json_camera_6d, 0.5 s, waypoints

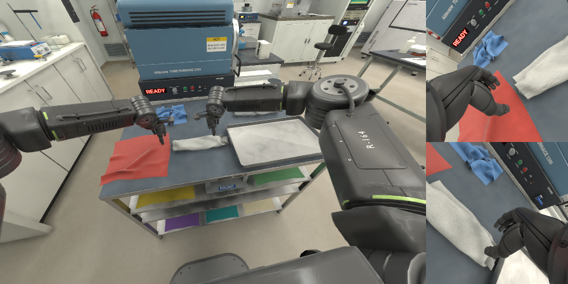R -4 -55 646, 10 77 63, -25 -60 76, 45, tips 12 11 105, 18 68 105, 3 68 106, -11 68 102, -23 70 92. L -216 -17 614, 3 78 62, 19 61 -77, 45, tips 12 -11 105, 18 -68 106, 3 -68 106, -11 -69 102, -23 -70 92. Base. Camera 504, 0 -69 -72
{"right": {"position": [-0.004, -0.055, 0.646], "rotation": [-0.964, 0.231, -0.131, -0.247, -0.598, 0.763], "gripper": 0.045, "thumb": [0.012, 0.011, 0.105], "index": [0.018, 0.068, 0.105], "middle": [0.003, 0.068, 0.106], "ring": [-0.011, 0.068, 0.102], "little": [-0.023, 0.070, 0.092]}, "left": {"position": [-0.216, -0.017, 0.614], "rotation": [0.981, -0.142, 0.136, 0.194, 0.608, -0.770], "gripper": 0.045, "thumb": [0.012, -0.011, 0.105], "index": [0.018, -0.068, 0.106], "middle": [0.003, -0.068, 0.106], "ring": [-0.011, -0.069, 0.102], "little": [-0.023, -0.070, 0.092]}, "base": [0.000, 0.000, 0.000]}

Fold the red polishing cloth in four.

{"right": {"position": [-0.006, -0.055, 0.646], "rotation": [-0.964, 0.234, -0.129, -0.247, -0.598, 0.763], "gripper": 0.045, "thumb": [0.012, 0.010, 0.105], "index": [0.018, 0.068, 0.105], "middle": [0.003, 0.068, 0.106], "ring": [-0.010, 0.068, 0.102], "little": [-0.023, 0.070, 0.092]}, "left": {"position": [-0.218, -0.016, 0.614], "rotation": [0.981, -0.144, 0.133, 0.194, 0.608, -0.770], "gripper": 0.045, "thumb": [0.013, -0.011, 0.105], "index": [0.018, -0.068, 0.106], "middle": [0.003, -0.068, 0.106], "ring": [-0.010, -0.069, 0.102], "little": [-0.023, -0.070, 0.092]}, "base": [-0.020, 0.130, 0.007]}
